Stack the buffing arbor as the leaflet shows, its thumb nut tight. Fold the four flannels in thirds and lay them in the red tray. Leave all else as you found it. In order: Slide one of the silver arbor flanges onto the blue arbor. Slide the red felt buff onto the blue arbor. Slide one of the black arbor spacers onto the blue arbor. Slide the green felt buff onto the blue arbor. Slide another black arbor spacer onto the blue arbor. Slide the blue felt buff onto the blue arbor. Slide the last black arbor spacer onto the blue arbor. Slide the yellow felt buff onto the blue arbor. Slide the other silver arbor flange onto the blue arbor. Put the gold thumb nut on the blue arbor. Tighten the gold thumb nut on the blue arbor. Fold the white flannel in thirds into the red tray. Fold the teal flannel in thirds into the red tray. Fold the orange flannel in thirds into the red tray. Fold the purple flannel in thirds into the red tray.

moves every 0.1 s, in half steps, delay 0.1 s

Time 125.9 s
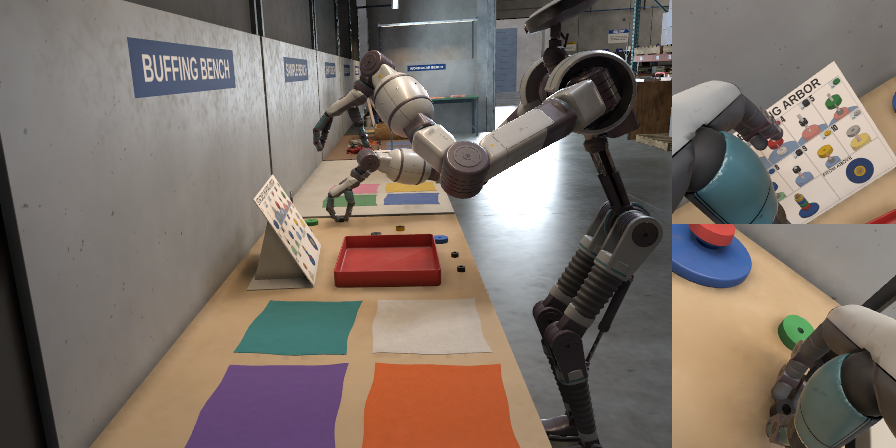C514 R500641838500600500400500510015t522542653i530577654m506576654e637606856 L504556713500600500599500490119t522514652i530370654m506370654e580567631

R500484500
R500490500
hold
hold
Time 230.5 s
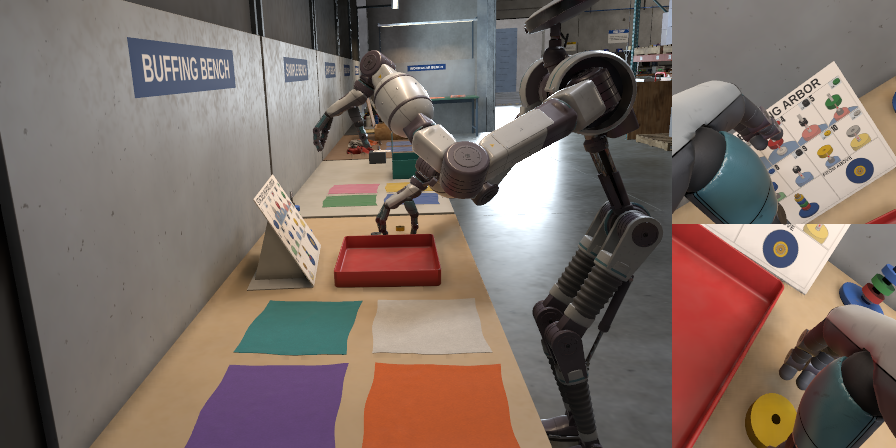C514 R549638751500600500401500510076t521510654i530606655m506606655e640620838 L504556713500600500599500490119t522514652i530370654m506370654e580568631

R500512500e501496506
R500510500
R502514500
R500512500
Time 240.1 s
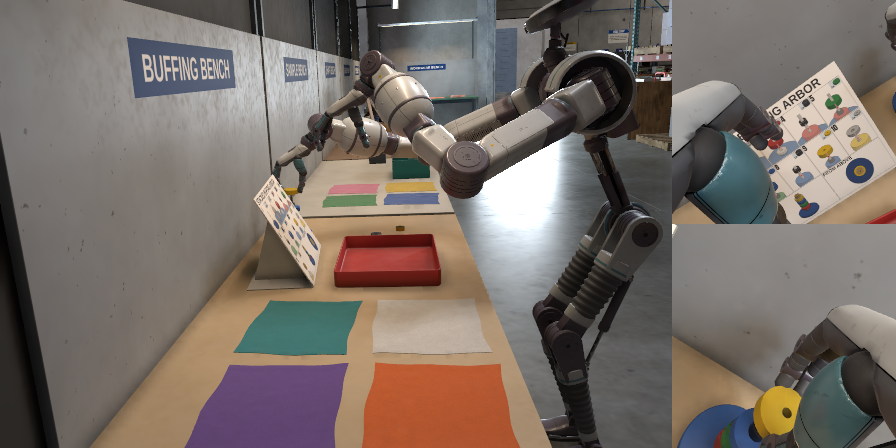C514 R453602794496600502401496510047t521523653i530589654m506590654e589575822 L504556713500600500599500490119t522514652i530370654m506370654e580568631

R500512500e502500504
R500512500
R500508500
R500508500
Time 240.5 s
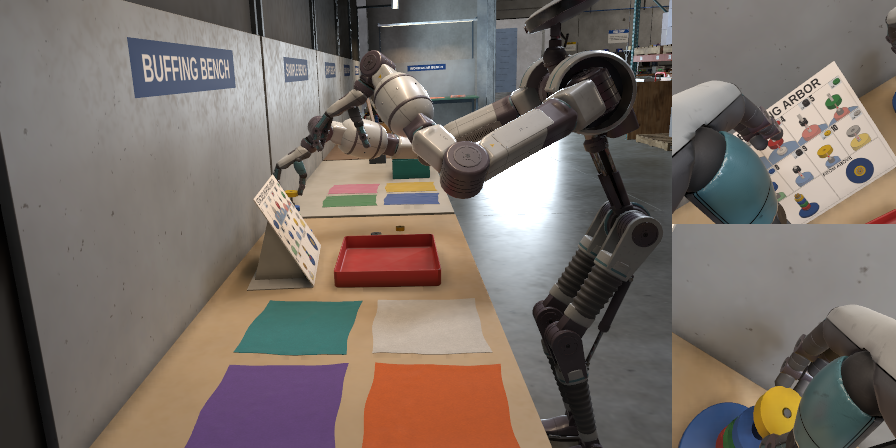C514 R453604794496600502401496510047t522523653i530589654m506590654e590575823 L504556713500600500599500490119t522514652i530370654m506370654e580567631

R500504500
R500502500
R500502500
R500504500
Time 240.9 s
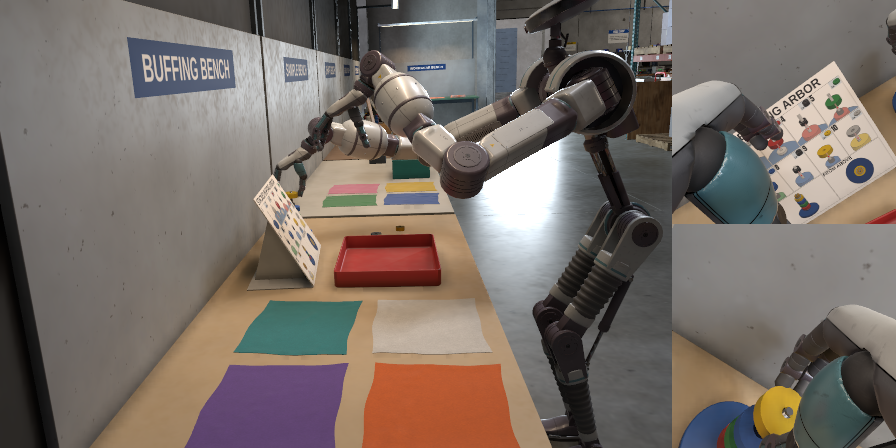C514 R453605794496600502401496510047t522523653i530589654m506590654e590576823 L504556713500600500599500490119t522514652i530370654m506370654e580567631

hold
R500504500
R500506500
R500500500
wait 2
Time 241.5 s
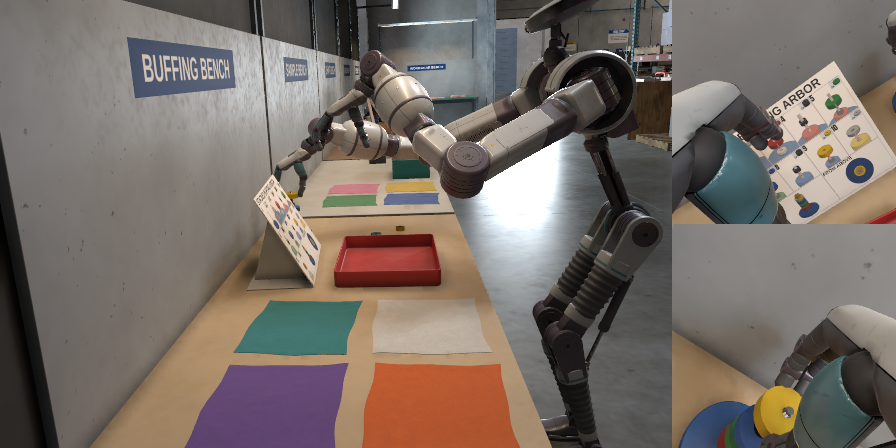C514 R454605794496600502401496510047t522523653i530589654m506590654e590576822 L505556713500600500599500490119t522514652i530370654m506370654e580568631

hold
hold
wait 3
R500502500
R500502500500492500500
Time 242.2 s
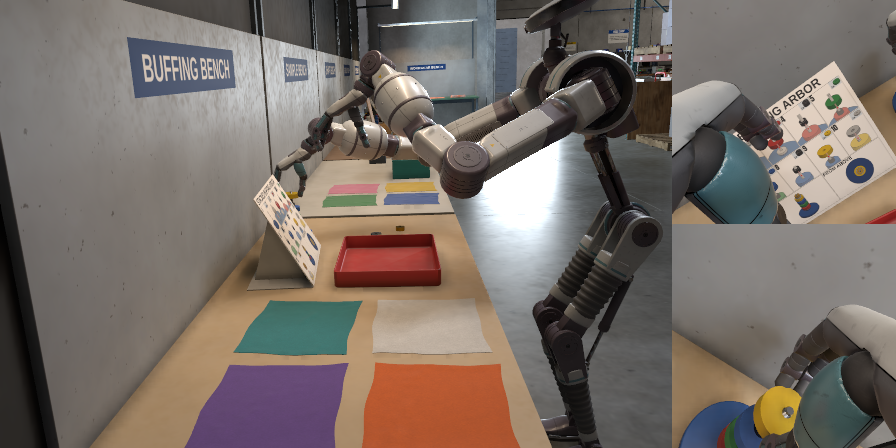C514 R453605794496600502401496510047t522523653i530589654m506590654e590576823 L504556713500600500599500490119t522514652i530370654m506370654e580567631

R500502498500478500500
R500502500500472500500
R500502500500472500500
R500502500500478500500
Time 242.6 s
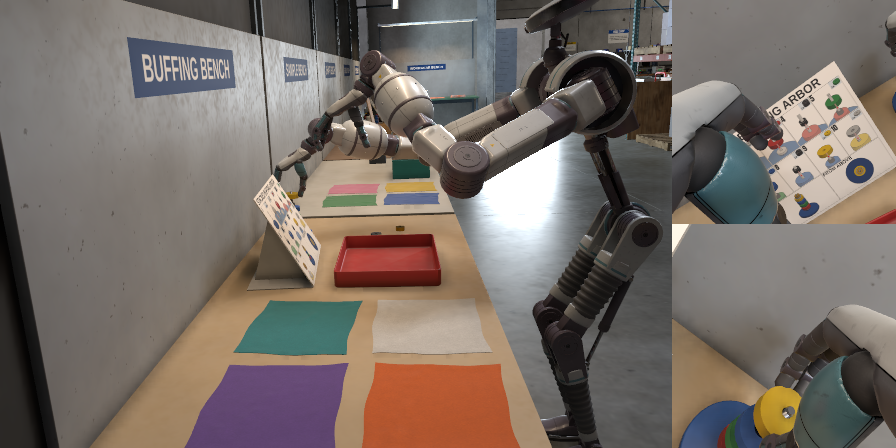C514 R454606794496600502400496495047t521523653i530589654m506590654e590575824 L504556713500600500599500490119t522514652i530370654m506370654e580568631

R500502498500486500500
hold
R500502500498502500500
R500502500498512500500
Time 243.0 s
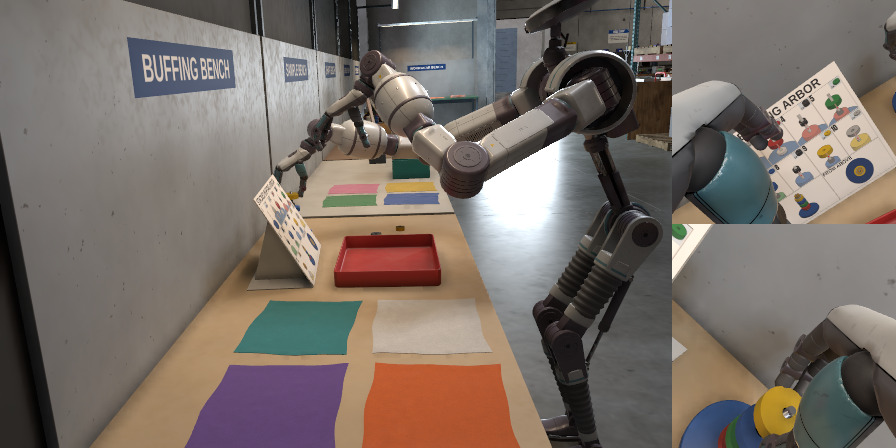C514 R454606794496600502401496486047t521523653i530589654m506590654e590575825 L504556713500600500599500490119t522514652i530370654m506370654e580567631

R500502500500520500500
R500500500500526500500
R498500500500530500500
R498500500502532500500
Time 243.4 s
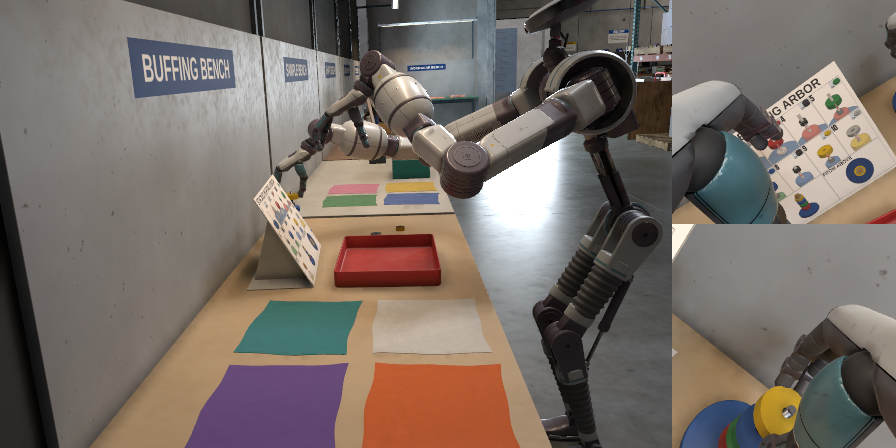C514 R454606794496600501400496499047t521523653i530589654m506590655e590576824 L504556713500600500600500490119t522514652i530370654m506370654e580567631

R498500502502534500500
R498502502502532500500
R498502502502528500500
R498502500500522500500
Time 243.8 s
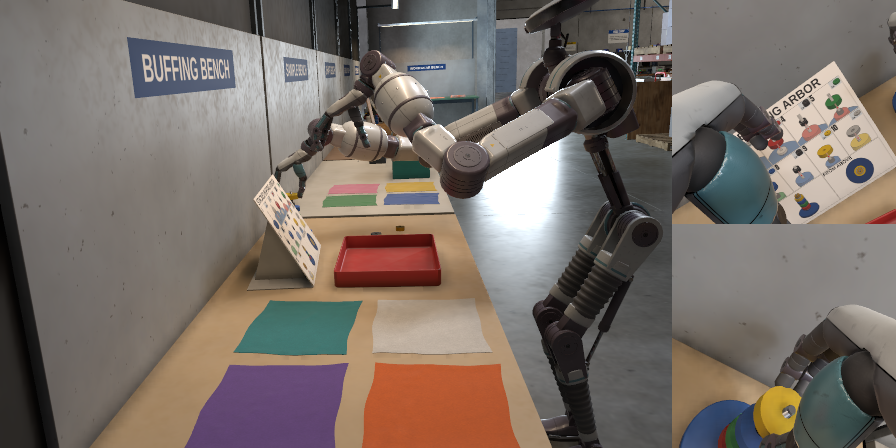C514 R453606794497600502402496522047t522523653i530589654m506590655e589577820 L504556713500600500600500490119t522514652i530370654m506370654e580567631

R500502500500516500500
R500502502502506500500
R500502500502496500500
R502502500500488500500
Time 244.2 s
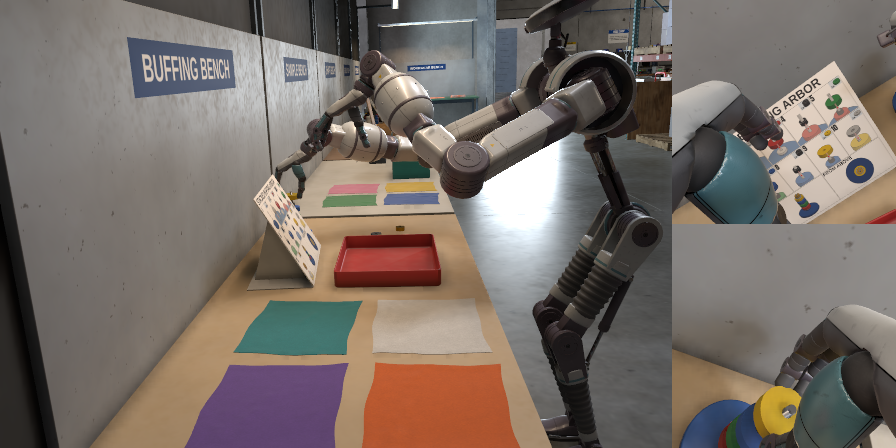C514 R453607794497600503406496533047t522523653i530589654m506590655e588576818 L504556713500600500599500490119t522514652i530370654m506370654e580567631

R502502500500480500500
R500502500500474500500
R500502498500470500500
R500500498498476500500
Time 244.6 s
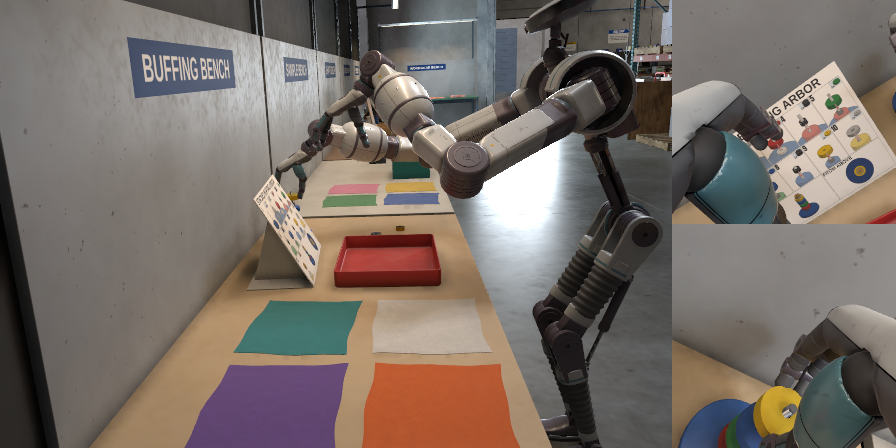C514 R453607794497600503402496521047t522523653i530589654m506590655e589577820 L504556713500600500599500490119t522514652i530370654m506370654e580568631

R500500500498488500500
hold
hold
hold
